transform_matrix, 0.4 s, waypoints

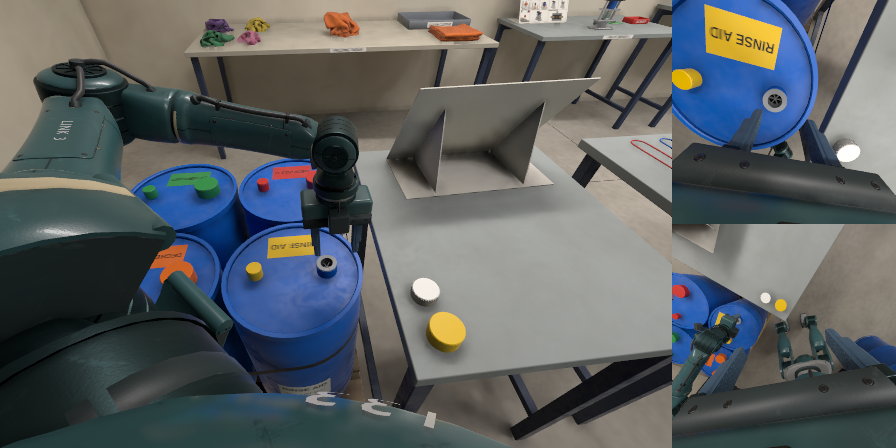R 413 46 478, 0 0 -100, 0 -100 0, 110. L 379 294 81, 0 0 -100, 74 -68 0, 58. Base. Head 40 44. Camera 92 53 499, 55 46 -69, 64 -77 0
right matrix: 1.000 0.000 0.000 0.413 0.000 -1.000 0.001 0.046 0.000 -0.001 -1.000 0.478; gripper: 0.110
left matrix: 0.677 0.736 0.000 0.379 0.736 -0.677 -0.003 0.294 -0.002 0.002 -1.000 0.081; gripper: 0.058
base: 0.000 0.000 0.000
head: 0.698 0.767

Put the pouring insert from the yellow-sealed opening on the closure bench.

right matrix: 1.000 0.000 0.000 0.414 0.000 -1.000 0.001 0.046 0.000 -0.001 -1.000 0.478
left matrix: 0.711 0.703 -0.005 0.372 0.703 -0.711 0.003 0.311 -0.001 -0.006 -1.000 0.054
